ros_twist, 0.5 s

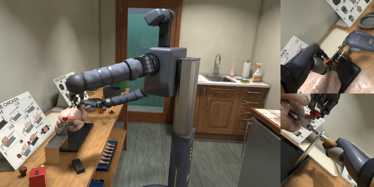R 629 133 79, 58 46 -67, 50 45 74, 0, tips 48 81 83, 20 40 67, 7 37 65, -9 35 64, -20 32 58. L 541 219 177, -1 0 -100, -100 -10 1, 12, tips 15 -28 125, 15 -65 126, 6 -44 74, -10 -41 66, -22 -39 59. Base. Camera -395 1115 613, 45 -85 -27, -88 -48 4

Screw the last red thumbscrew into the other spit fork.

right_twist: {linear: {x: 0.000, y: 0.000, z: 0.000}, angular: {x: 0.00, y: 0.00, z: 0.00}}
right_gripper: {position: 0.000}
right_thumb: {thumb_x: 0.000, thumb_y: 0.000, thumb_z: 0.000}
right_index: {index_x: 0.000, index_y: 0.000, index_z: 0.000}
right_middle: {middle_x: 0.000, middle_y: 0.000, middle_z: 0.000}
right_ring: {ring_x: 0.000, ring_y: 0.000, ring_z: 0.000}
right_little: {little_x: 0.000, little_y: 0.000, little_z: 0.000}
left_twist: {linear: {x: 0.000, y: 0.000, z: 0.000}, angular: {x: 0.00, y: 0.00, z: 0.00}}
left_gripper: {position: 0.000}
left_thumb: {thumb_x: 0.003, thumb_y: -0.019, thumb_z: 0.000}
left_index: {index_x: 0.002, index_y: 0.019, index_z: 0.000}
left_middle: {middle_x: 0.000, middle_y: 0.000, middle_z: 0.000}
left_ring: {ring_x: 0.000, ring_y: 0.000, ring_z: 0.000}
left_little: {little_x: 0.000, little_y: 0.000, little_z: 0.000}
cmd_vel: {linear: {x: 0.000, y: 0.000}, angular: {z: 0.000}}
